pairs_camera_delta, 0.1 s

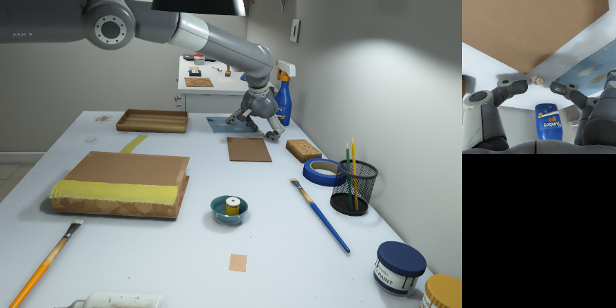R 105 -71 1092, 13 66 74, -73 -44 52, 39, tips 0 -32 158, 30 124 157, 0 30 160, -30 125 156. Camera 1157, 6 -91 -42

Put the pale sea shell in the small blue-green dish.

position x=+0 y=+3 z=+1 rotation rx=+0.0 ry=+0.0 rz=+0.1 grip=+1 thumb thumb_x=+0 thumb_y=+0 thumb_z=+1 index index_x=+0 index_y=+0 index_z=+1 middle middle_x=+0 middle_y=+1 middle_z=+0 ring ring_x=+0 ring_y=-1 ring_z=+0
